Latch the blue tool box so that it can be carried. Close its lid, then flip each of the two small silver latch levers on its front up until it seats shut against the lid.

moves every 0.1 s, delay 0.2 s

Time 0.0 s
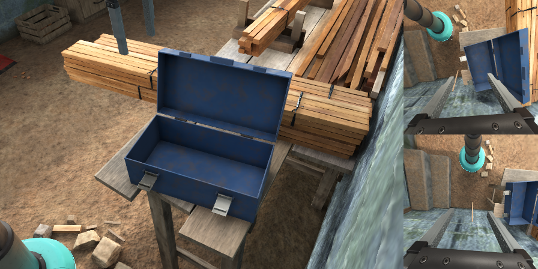C544 R420572323500600500550500587080e361524292 L463585409500600499549501587080e410540448

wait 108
R500503500e500503500 L500503500e500503500
R500510500e500510500 L500510500e500510500
R500517500e500517500 L500517500e500517500
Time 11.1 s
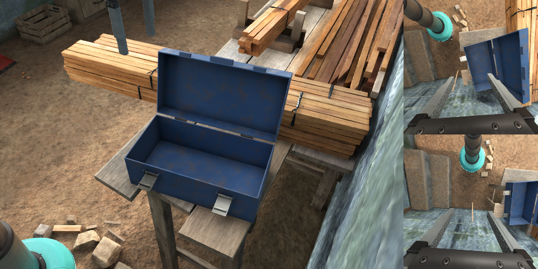C544 R420572323500600500550500587080e361524292 L463585409500600499549501587080e410540448

R500522500e500521499 L500523500e500521501
R500525500e500522498 L500526500e500523501
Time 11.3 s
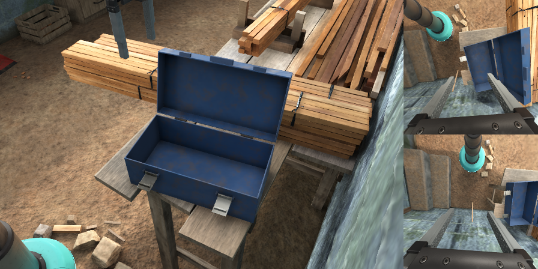C544 R420575323500600500550500587080e361526292 L463588409500600499549501587080e410542448

R500524500e500522499 L500524500e500522501
R500521500e500521500 L500520500e500521500
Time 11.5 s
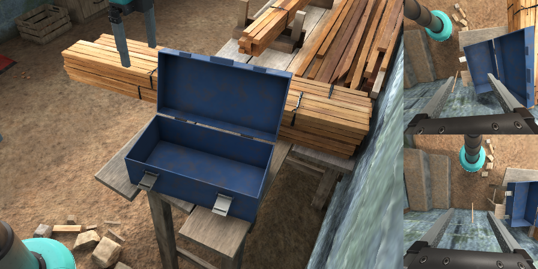C544 R420581323500600500550500587080e361531292 L463593409500600499549501587080e410547449

R500521500e500521500 L500520500e500521500
R500520500e500520500 L500520500e500520500
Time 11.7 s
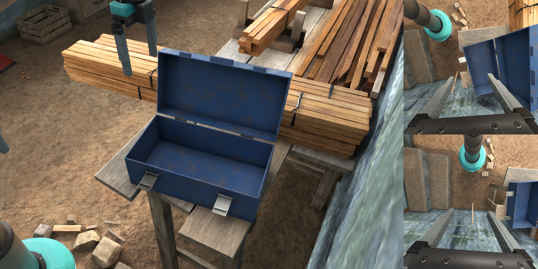C544 R420586323500600500550500587080e361536291 L463599409500600499549501587080e410552449

R500520500e500520500 L500520500e500520500
R500520500e500520500 L500520500e500520500
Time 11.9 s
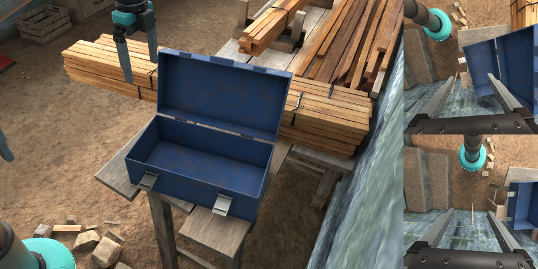C544 R420591323500600500550500587080e361540291 L463603409500600499549501587080e410556449

R500519500e500520500 L500520500e500520500
R500518500e500519501 L500518500e500519500
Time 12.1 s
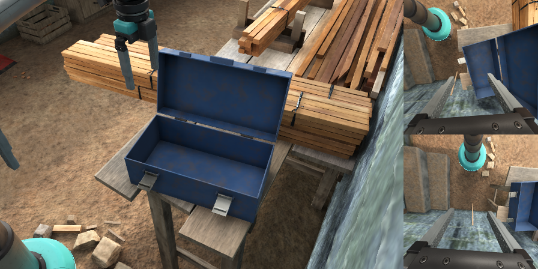C544 R420595323500600500550500587080e361545291 L463608409500600499549501587080e410561449

R500514500e500518502 L500514500e500517498
R500507500e500511502 L500507500e500510498
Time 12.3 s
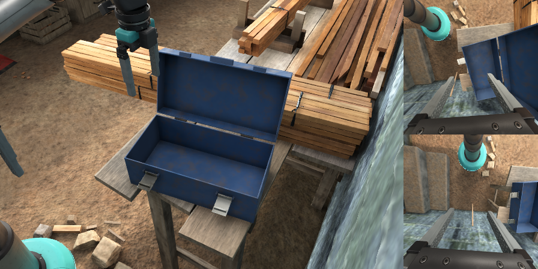C544 R420599323500600500550500587080e361549291 L463612409500600499549501587080e410565449

hold
hold
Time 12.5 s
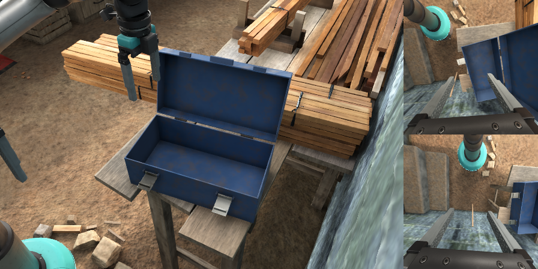C544 R420602323500600500550500587080e361553292 L463615409500600499549501587080e410569449

hold
L500501500
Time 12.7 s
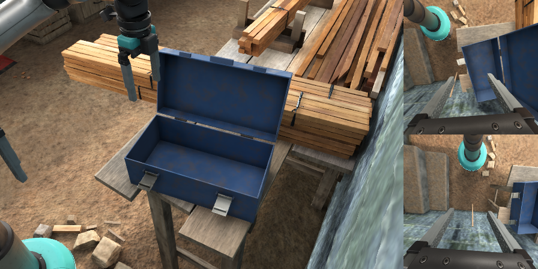C544 R420602323500600500550500587080e361554292 L463615409500600499549501587080e410570448

hold
L500500500500500500460
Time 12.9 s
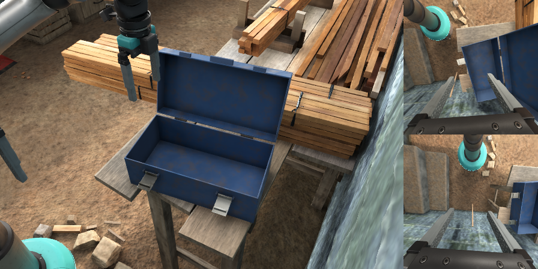C544 R420602323500600500550500587080e361554292 L463615409500600499549501587080e410570448

L505498505503500498460
L512496512506499495460
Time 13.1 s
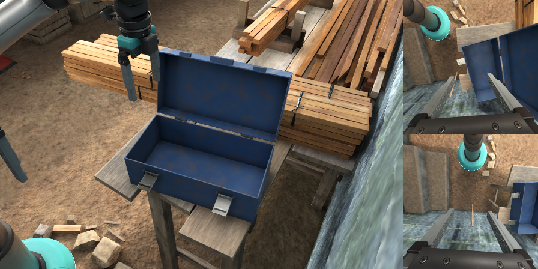C544 R420602323500600500550500587080e361554292 L463615409500600499549501587080e410570448

L518494518508499494461
L524492524509499493500e505500494
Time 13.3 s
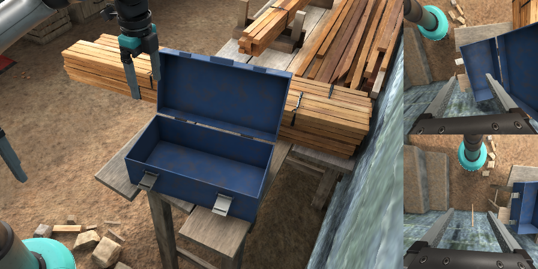C544 R420602323500600500550500587080e361554292 L465614411502600502549497587067e411570448

L528492528509498493500
L530493530508498493500
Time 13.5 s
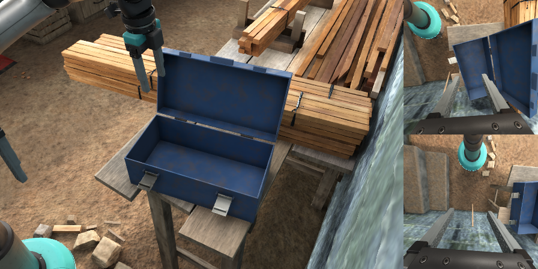C544 R420602323500600500550500587080e361554292 L470612415507599508548489587049e411569447

L531494531509499493500
L532496532509499493500
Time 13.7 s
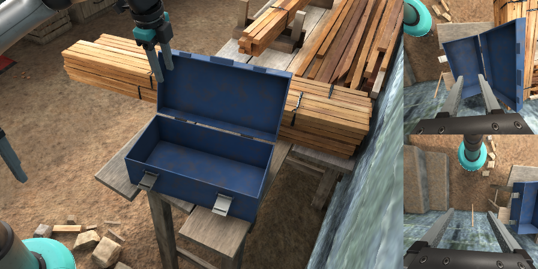C544 R420602323500600500550500587080e361554292 L476611421512598515546481587032e412569445

L532499532509499493500
L531502532509499493500
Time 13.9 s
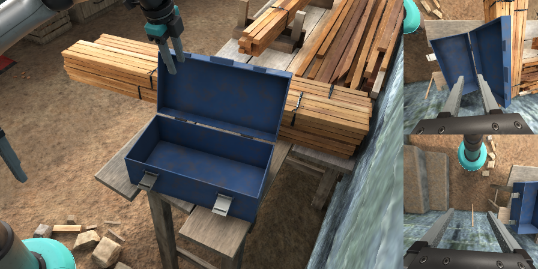C544 R420602323500600500550500587080e361554292 L484609428517596521544473586032e413569443

L528504530509499492500e508509495
L525506527509499492500e507512498
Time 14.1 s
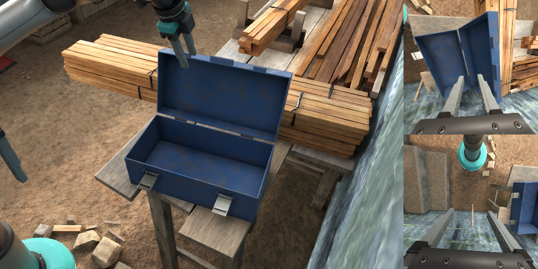C544 R420602323500600500550500587080e361554292 L491609435522594527542466584032e415569441

L520507522509499493500e505510499
L516506516509499493500e502509502
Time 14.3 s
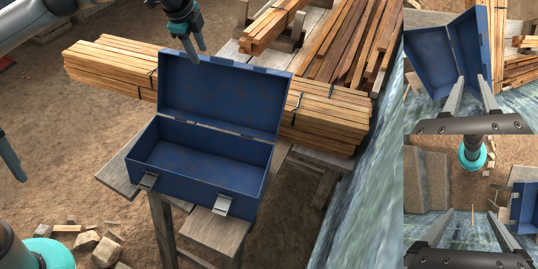C544 R420602323500600500550500587080e361554292 L497610441527590533539458582032e417570439

L510504509506499494500e501507503
Le501504502
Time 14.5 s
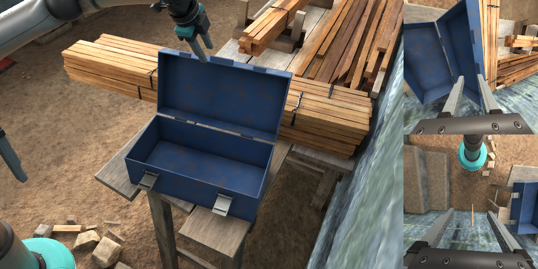C544 R420602323500600500550500587080e361554292 L501612446531586539536451579032e418573438

hold
hold
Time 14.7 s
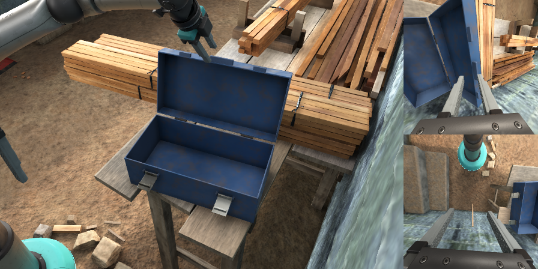C544 R420602323500600500550500587080e361554292 L503613447534584543533447578032e418574439

hold
hold
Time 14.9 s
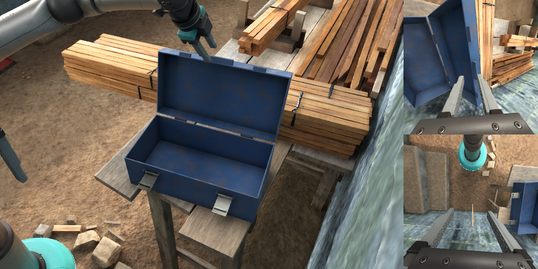C544 R420602323500600500550500587080e361554292 L503613447535584543533447578032e418575439

hold
hold
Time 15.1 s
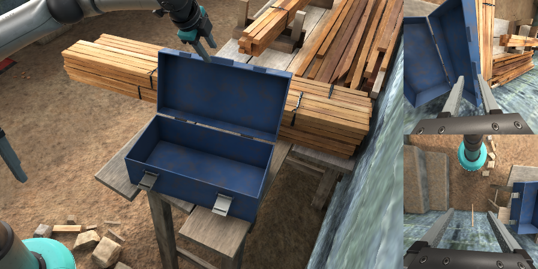C544 R420602323500600500550500587080e361554292 L503613447535584543533447578032e418575439

hold
hold
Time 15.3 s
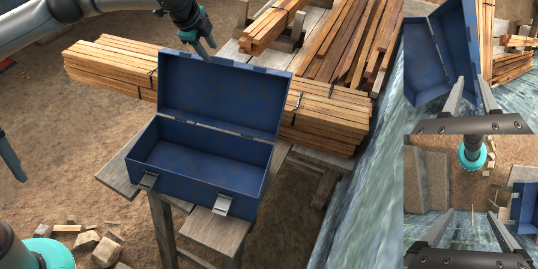C544 R420602323500600500550500587080e361554292 L503613447535584543533447578032e418575439

hold
hold
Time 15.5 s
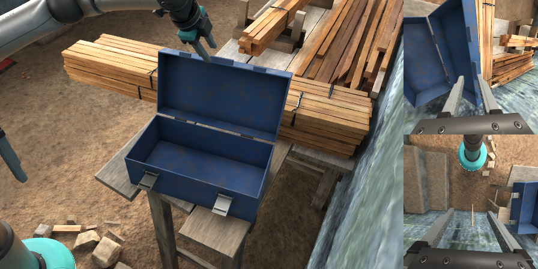C544 R420602323500600500550500587080e361554292 L503613447535584543533447578032e418575439

hold
hold
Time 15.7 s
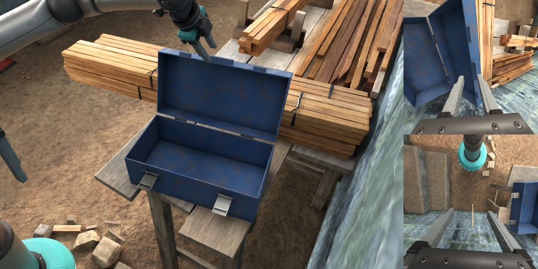C544 R420602323500600500550500587080e361554292 L503613447535584543533447578032e418575439

hold
hold
